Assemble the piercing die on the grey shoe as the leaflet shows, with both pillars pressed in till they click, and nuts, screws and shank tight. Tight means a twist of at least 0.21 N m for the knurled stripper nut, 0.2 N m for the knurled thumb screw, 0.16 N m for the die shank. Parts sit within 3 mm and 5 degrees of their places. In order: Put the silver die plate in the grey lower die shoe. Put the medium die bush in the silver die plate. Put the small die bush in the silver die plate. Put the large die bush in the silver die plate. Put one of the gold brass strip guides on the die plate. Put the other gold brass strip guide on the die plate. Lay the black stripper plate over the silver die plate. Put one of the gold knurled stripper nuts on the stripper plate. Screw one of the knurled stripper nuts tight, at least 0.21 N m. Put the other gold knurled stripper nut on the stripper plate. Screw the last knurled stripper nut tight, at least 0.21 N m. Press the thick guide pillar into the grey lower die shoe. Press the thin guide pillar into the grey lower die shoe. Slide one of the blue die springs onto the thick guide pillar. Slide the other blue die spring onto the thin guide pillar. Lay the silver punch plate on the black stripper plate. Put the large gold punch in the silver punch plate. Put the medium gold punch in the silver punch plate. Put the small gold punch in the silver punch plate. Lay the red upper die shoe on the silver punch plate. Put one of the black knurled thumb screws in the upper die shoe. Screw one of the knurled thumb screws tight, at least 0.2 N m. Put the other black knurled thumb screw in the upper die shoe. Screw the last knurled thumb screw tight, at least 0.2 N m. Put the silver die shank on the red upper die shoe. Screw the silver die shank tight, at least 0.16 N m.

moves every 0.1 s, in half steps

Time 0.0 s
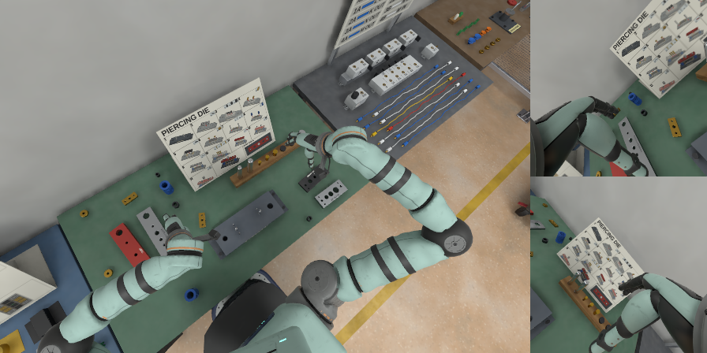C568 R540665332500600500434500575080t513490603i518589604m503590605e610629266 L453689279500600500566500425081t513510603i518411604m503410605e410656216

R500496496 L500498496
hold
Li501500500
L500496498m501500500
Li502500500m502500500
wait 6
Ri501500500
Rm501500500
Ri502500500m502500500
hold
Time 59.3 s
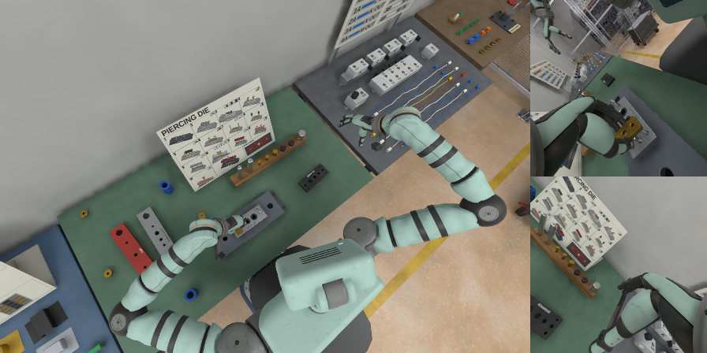C568 R590680359500600500440501580080t513490603i520589604m505590605e650642284 L492723287500600500419500441019t513476604i520445605m505445605e423693222

L498498496
hold
L500496498
hold
hold
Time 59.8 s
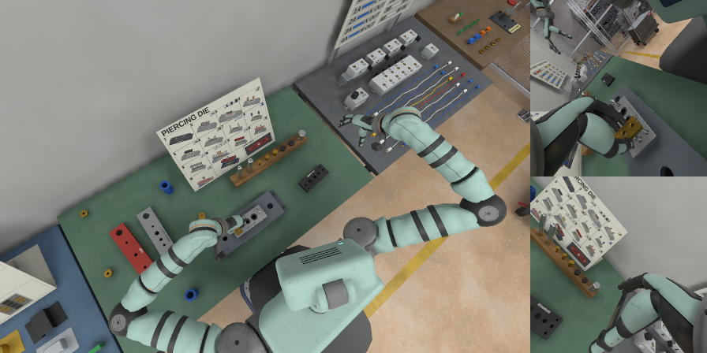C568 R590680359500600500440501580080t513490603i520589604m505590605e650642284 L492723287500600500419500441019t513476604i520445605m505445605e423693222

L502496498496502500500
L502498498
L500500500496502498500
L500504500t501484495i498510497
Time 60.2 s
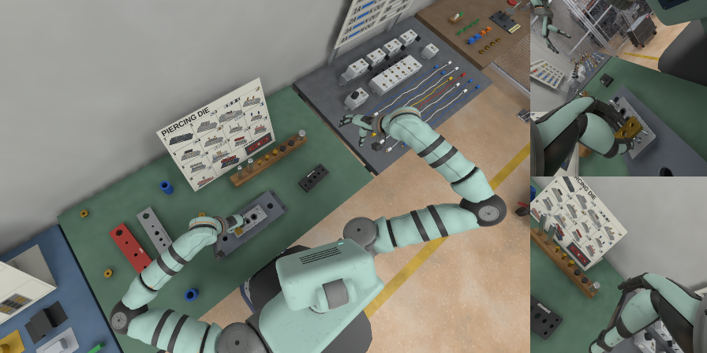C568 R590680359500600500440501580080t513490603i520589604m505590605e650642284 L492724287501600497419499442019t513476604i520445605m505445605e424693223

L500508498
L500514496
L500518496
L500522496
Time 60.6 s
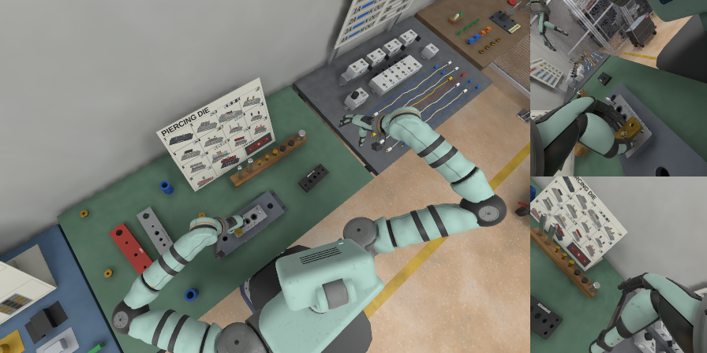C568 R590680359500600500440501580080t513490603i520589604m505590605e650642284 L492728287501600497419499442019t513476604i520445605m505445605e424696223

L500522498
L500520498
L500518498
L500514498
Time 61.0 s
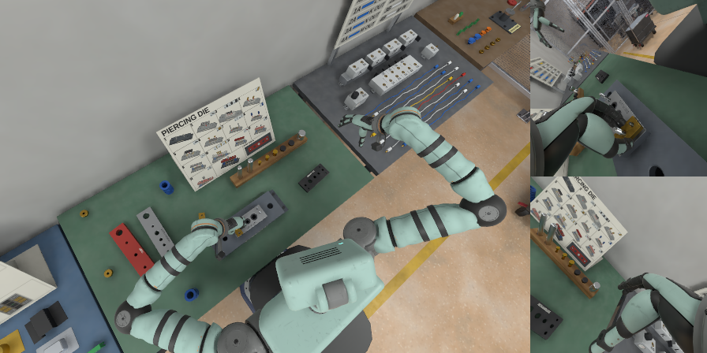C568 R590680359500600500440501580080t513490603i520589604m505590605e650642284 L492733287501600497419499442019t513476604i520445605m505445605e424699222

hold
hold
Lt501488497i499507498m500505499
L500498498t500496499i500502499m500502499
Lt500501500i500499500m500499500
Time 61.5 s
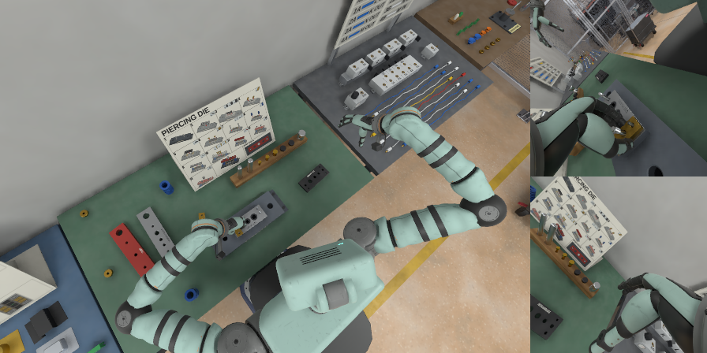C568 R590680359500600500440501580080t513490603i520589604m505590605e650642284 L492733287501600497419499442020t513478604i520445605m505445605e424700222

Lt500501500i500498500
Lt500501500i500498500m500498500
Lt500502500i500497500m500497500
Lt500504500i500494500m500494500
Lt500504500i500494500m500494500
Li500495500m500494501
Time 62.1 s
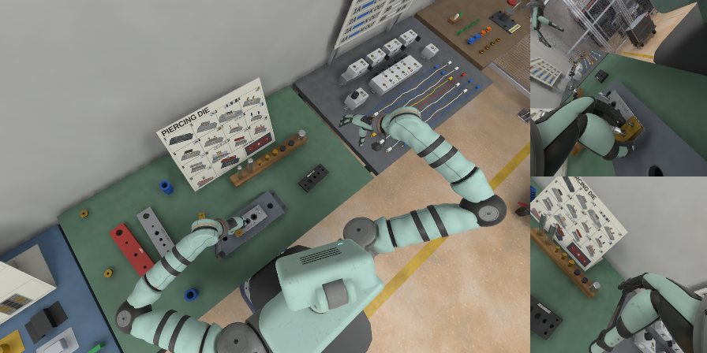C568 R590680359500600500440501580080t513490603i520589604m505590605e650642284 L492733287501600497419499442030t512482605i520439605m505439605e424700222

L500494498i500496500
L500480498i500499500m500497501
L500460498t500503500i500498500m500497500
L496436498500502500500i500499500m500499500
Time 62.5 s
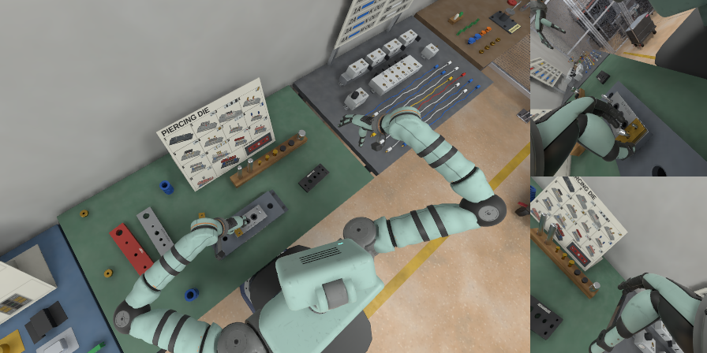C568 R590680359500600500440501580080t513490603i520589604m505590605e650642284 L492729287501600497419499442035t512484604i520436605m505435606e424697222

L488418500500504500500
L462430510500516500500
L436454519502526500500
L418488523502532500500
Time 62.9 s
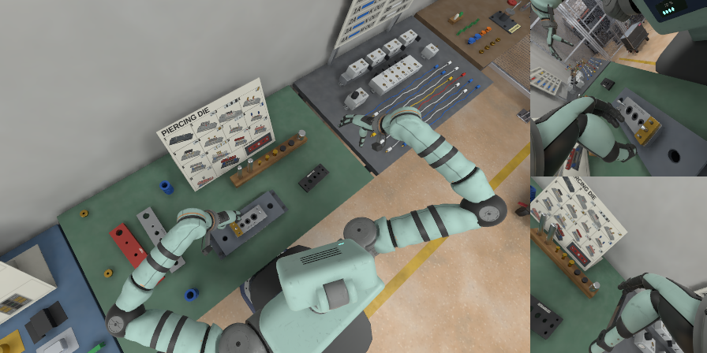C568 R590680359500600500440500580080t513490603i520589604m505590605e650642284 L484715289501600498413499452038t512486604i520435605m505435605e423689222

L412518525502536500500
L416542523502534502500
L424556521502530502500
L436566517502526502500
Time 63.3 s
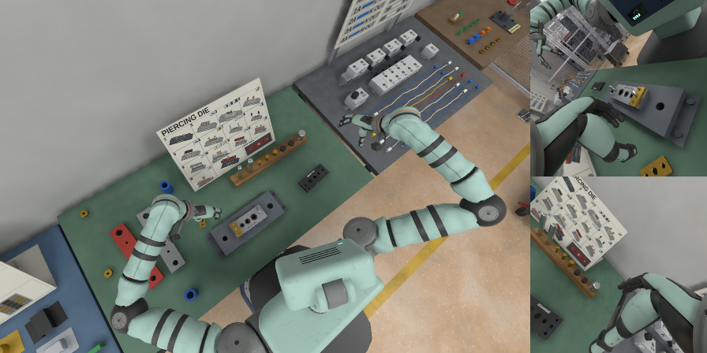C568 R590680359500600500440501580080t513490603i520589604m505590605e650642284 L465723295501600499403501475038t512486604i520435605m505435605e424695224

L450570514502520502500
L468558506502512502500
L486542500500506502500
L498520498
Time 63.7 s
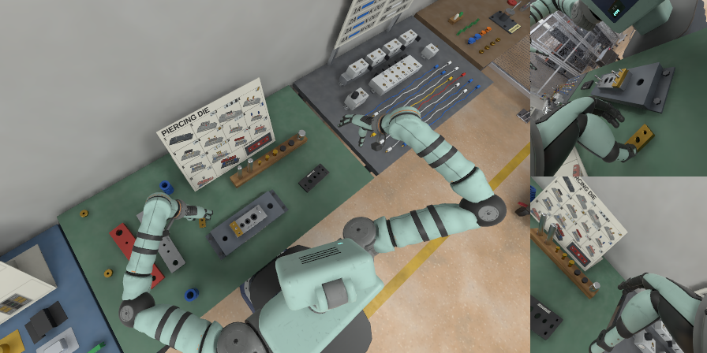C568 R590680359500600500440501580080t513490603i520589604m505590605e650642284 L458736297501600500401501486038t512486604i520435605m505435605e426701225

L500504498
hold
hold
L500506500502500502500
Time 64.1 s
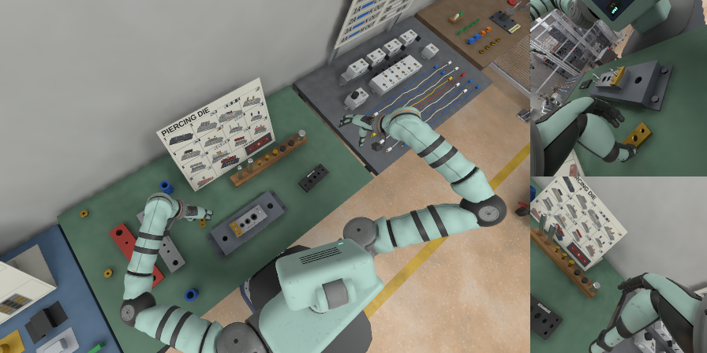C568 R590680359500600500440501580080t513490603i520589604m505590605e650642284 L458737297500600500401500486038t512486604i520435605m505435605e426702225

L500516500t500497500i500502500m500503500
L500524498i500501500m500502500
L500530498t501492499i500503500m500504499
L500526498t500499500i500501500m500501500
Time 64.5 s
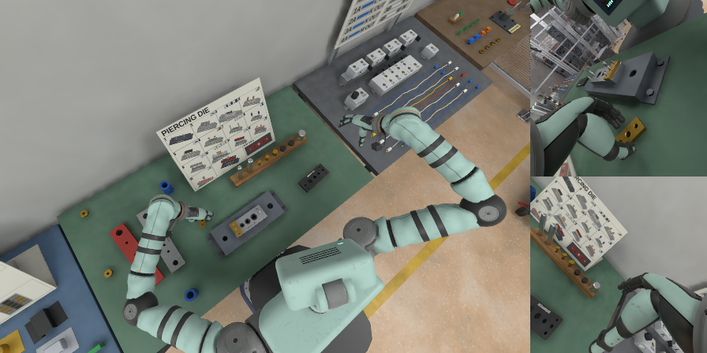C568 R590680359500600500440501580080t513490603i520589604m505590605e650642284 L457743298499600500401499486031t513481604i520437605m505438605e426705225

L500518498t501494499i500503500m500504499
Lt500501500m500501500
Lt500497500m500502500
Lt500500501i500502500m500502500
Lt500497500i500505500m500504500
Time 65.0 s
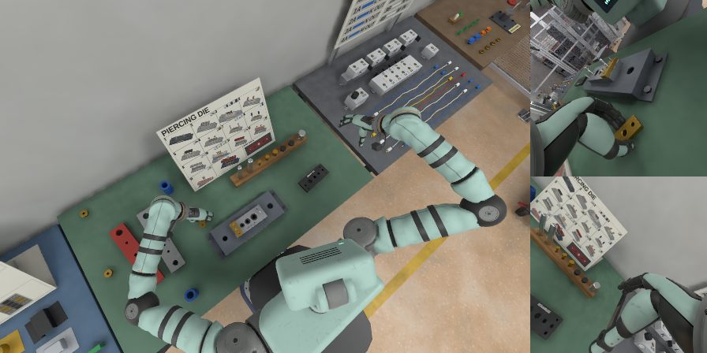C568 R590680359500600500440501580080t513490603i520589604m505590605e650642284 L458745298499600501401500486026t513479604i520439605m505441605e427707225

Lt500496500m500504500
Lt500496500i500505500m500504500
Lt500501500i500505500m500502500
Li500503500m500499500
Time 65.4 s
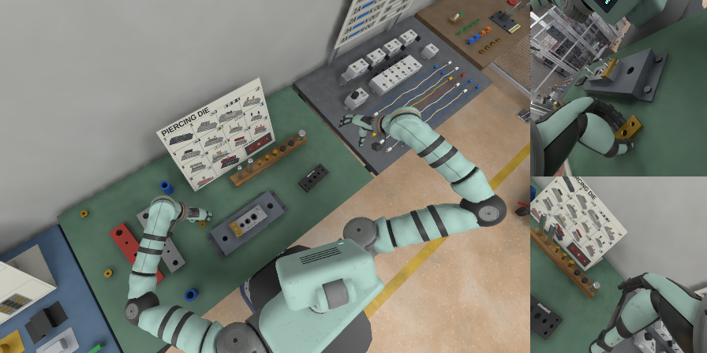C568 R590680359500600500440501580080t513490603i520589604m505590605e650642284 L458745298499600501401499486022t513479605i520444606m505444605e427707225

L500500498t500494498i500502499m500502499
Lt501486496i499504498m500505498
Lt501482495i499506498m500508497
Li499507498
